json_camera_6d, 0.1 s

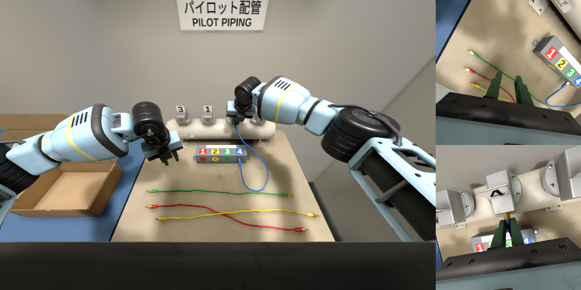R 82 -109 684, -10 36 93, 99 6 8, 11. L -172 55 535, 1 56 83, 90 -36 23, 29. Base. Head 0 47. Camera 610, 0 -68 -73
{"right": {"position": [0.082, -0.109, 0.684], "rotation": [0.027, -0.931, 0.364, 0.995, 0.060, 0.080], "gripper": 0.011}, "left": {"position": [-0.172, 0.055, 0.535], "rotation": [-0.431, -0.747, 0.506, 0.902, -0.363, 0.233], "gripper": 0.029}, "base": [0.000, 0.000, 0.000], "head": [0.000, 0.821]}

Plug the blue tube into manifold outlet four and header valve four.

{"right": {"position": [0.082, -0.108, 0.683], "rotation": [0.029, -0.936, 0.350, 0.995, 0.061, 0.083], "gripper": 0.000}, "left": {"position": [-0.172, 0.055, 0.535], "rotation": [-0.431, -0.747, 0.506, 0.902, -0.363, 0.233], "gripper": 0.029}, "base": [0.000, 0.000, 0.000], "head": [-0.001, 0.821]}
